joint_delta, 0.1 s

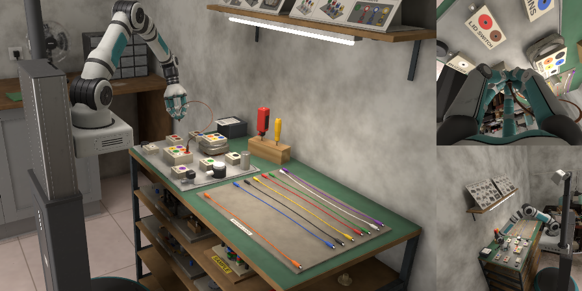R joints -37 41 90 -20 63 134, 535 265 162, 1 -38 -93, 9 -92 38, 5, tips 0 -12 142, 9 -4 145, 6 7 144, -7 8 144, -11 -4 146. Torso joints 750. Base. Camera -353 -1459 817, 50 78 -38, 85 -53 2

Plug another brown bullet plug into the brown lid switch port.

R484569453497487583526t500524480i459514455m476469460r524469461l542514455
